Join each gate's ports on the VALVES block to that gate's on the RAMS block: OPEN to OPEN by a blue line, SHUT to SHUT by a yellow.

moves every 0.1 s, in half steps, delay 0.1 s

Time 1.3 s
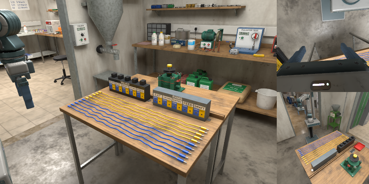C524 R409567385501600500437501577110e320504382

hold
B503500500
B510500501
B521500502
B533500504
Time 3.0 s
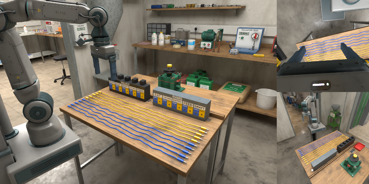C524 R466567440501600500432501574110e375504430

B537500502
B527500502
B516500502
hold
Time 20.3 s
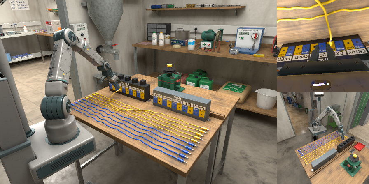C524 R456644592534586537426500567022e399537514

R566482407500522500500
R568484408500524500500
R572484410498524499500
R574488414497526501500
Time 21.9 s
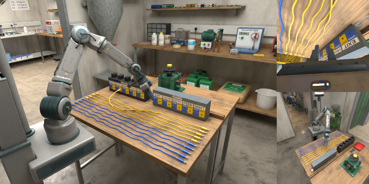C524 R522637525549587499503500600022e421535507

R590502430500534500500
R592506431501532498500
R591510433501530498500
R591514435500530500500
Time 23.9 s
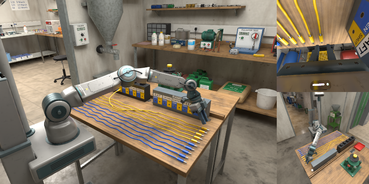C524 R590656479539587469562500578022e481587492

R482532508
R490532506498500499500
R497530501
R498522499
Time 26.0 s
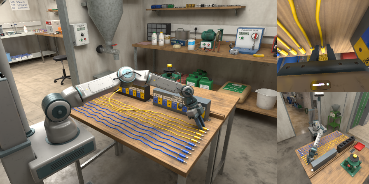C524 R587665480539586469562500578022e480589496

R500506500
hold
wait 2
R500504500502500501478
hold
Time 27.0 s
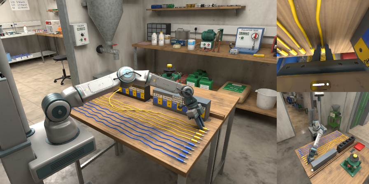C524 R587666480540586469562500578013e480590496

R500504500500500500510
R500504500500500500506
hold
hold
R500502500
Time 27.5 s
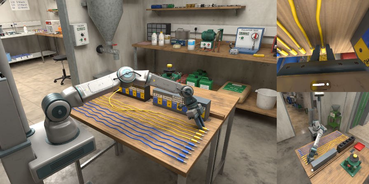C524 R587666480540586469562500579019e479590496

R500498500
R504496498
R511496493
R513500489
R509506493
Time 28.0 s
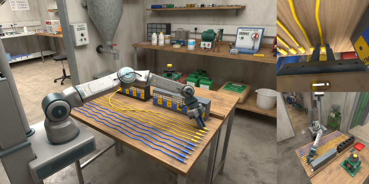C524 R588665479540586469562500578019e480590495

R503506499
hold
hold
R500504500502500501481
hold
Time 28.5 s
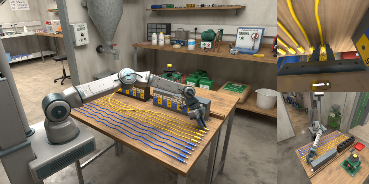C524 R589666479540586469562500578019e481591494

hold
R501504503500500500500
hold
hold
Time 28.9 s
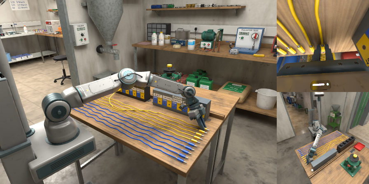C524 R589666479539587469562500578013e481591494

R492476505500496500500
R483448509500494500500e476450521
R473414510500490500500e465424524
R464404509500488500500e460412521
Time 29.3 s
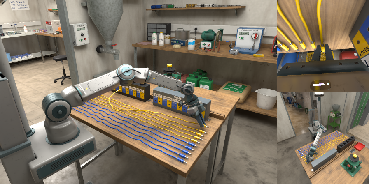C524 R587659480540586470560500580013e479586496

R458400508500482500500e450398514
R449404507500478500500
R440414507500470500500
R432428504501466503500
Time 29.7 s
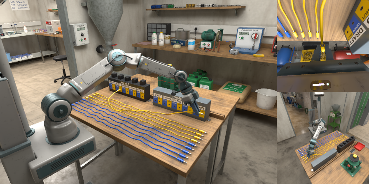C524 R578639482545586476548500588013e469566499

R431444503501462503500
R432456502500462500500
R432464502500462500500
R432466502500462500500
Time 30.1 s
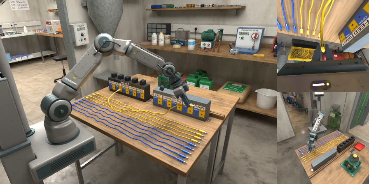C524 R564628482549586489523500597013e456544493

R436466499499462502500
R434466501499462502500
R435470508502462501500
R436478514502462501500
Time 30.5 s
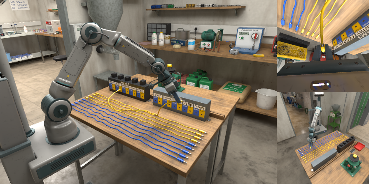C524 R550621482550586502496501600013e444529481

R438488522500462500500
R441498533500462500500
R443510545500462500500
R446524556501462503500
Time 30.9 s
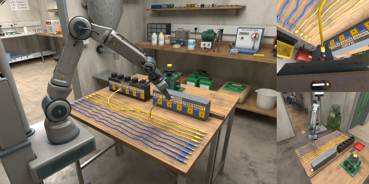C524 R538619487548586515469500595013e436521469

R449538570501462503500
R454548582500464500500
R461556586500468500500
R464562588500470500500
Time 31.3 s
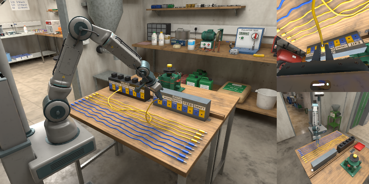C524 R528627503542586527445501584013e436520466

R469564588502472501500
R470562587502472501500
R473562586500474500500
R479562583500476500500
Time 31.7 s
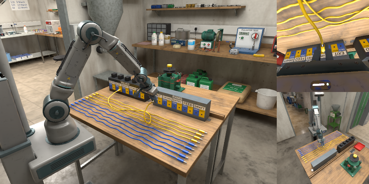C524 R521640521535587535430500571013e445525469

R496560579500482500500
R512556567500488500500
R522548553500494500500
R523538539
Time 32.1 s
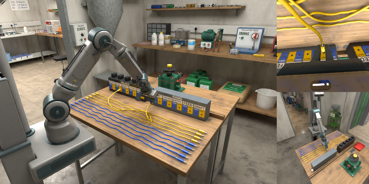C524 R521652536531587538422500562013e455534476

R517522522
hold
hold
hold
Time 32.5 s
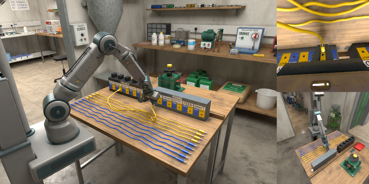C524 R524656540531587539422500562013e459540481

hold
hold
R507498500
R512496503500502500500
R514498508
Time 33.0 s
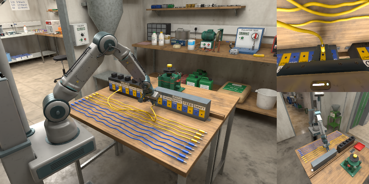C524 R524656540531587539422500562013e459540481

R512498512
R509500512
R510500511
R510500511
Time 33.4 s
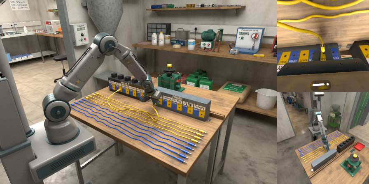C524 R527656542531587538422500563013e459541483

R509500512
R510500515
R515500518503502499500
R520500521504502498500
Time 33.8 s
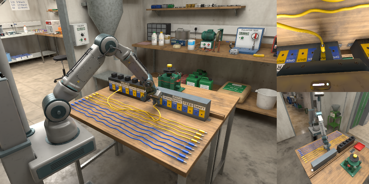C524 R529656544531587538422500563013e459543486

R523500525e503516518
R518500520501500498500e497512524
R514498515498500499500e495508520
R508498507e498500503
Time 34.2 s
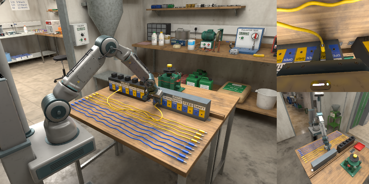C524 R530656546530587538422499563013e459545489

R503498499502502497500e500494488
R501498498e503494488
R501496498e502496492
Re500498496
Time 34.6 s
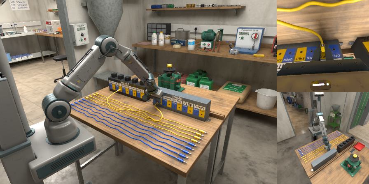C524 R530656546530587538422500563012e459544488

hold
hold
R501496498
R499496497
hold
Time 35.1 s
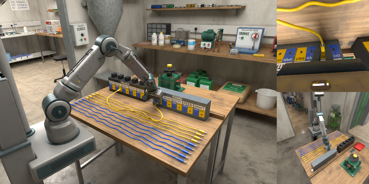C524 R530656546530587538422500563012e459544488

hold
R499496497501500498510
hold
hold
R498502499
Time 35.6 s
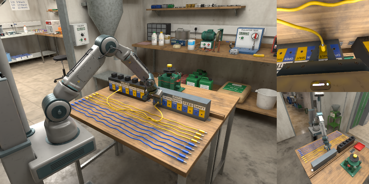C524 R530656546531587538422500563022e459544488

R493490491
R484468476
R484452460502506501500
R496448444502516501500
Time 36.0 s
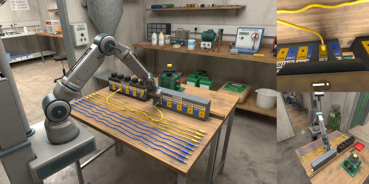C524 R529653544531587538422500563022e457541485

R514458436500528500500
R532472438498534499500
R541486443500538500500
R545490443500538500500
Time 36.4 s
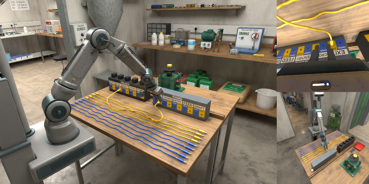C524 R531644532538587533434500575022e451534482

R545490443500538500500
R544490445498538499500
R545492443498540499500
R545490443500540500500
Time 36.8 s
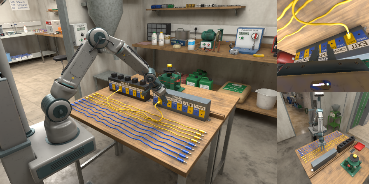C524 R540642520545587522457500590022e449535487

R543492442500540500500e496524542
R546496441500538500500e502530543
R547500444498538499500e511536541
R551502442498540499500e518540536
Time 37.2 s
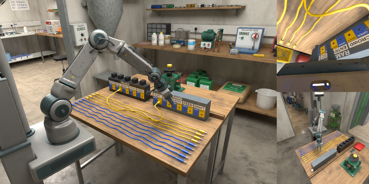C524 R549641509549587509483499599022e448540495

R551508442500540500500e525548533
R552512440500538500500
R552518440500538500500
R554520439500538500500
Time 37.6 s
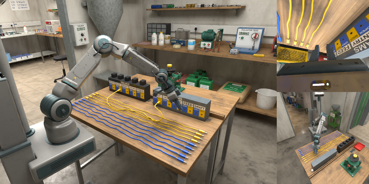C524 R560642497550587495511500599022e453549501

R556526440500538500500
R559528439498538499500
R559532439498540499500
R561536441500540500500
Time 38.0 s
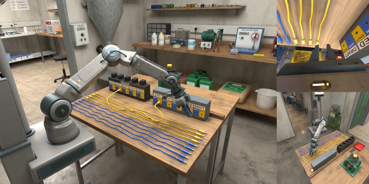C524 R571647484546587482538500593022e463563504

R556536445500534500500
R545530455500528500500
R529520471500518500500
R513510487
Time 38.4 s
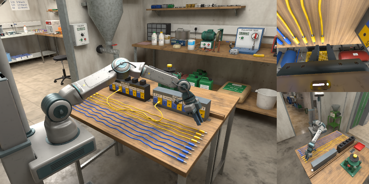C524 R582654473540587470559500581022e474580500

hold
R499496502499500497500
hold
R500500500
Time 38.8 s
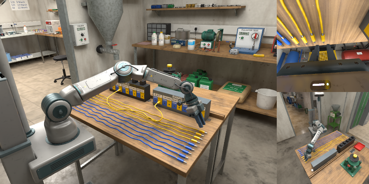C524 R584655471539587469562500578022e476582499

hold
hold
R499520502
R498538503
R498548503
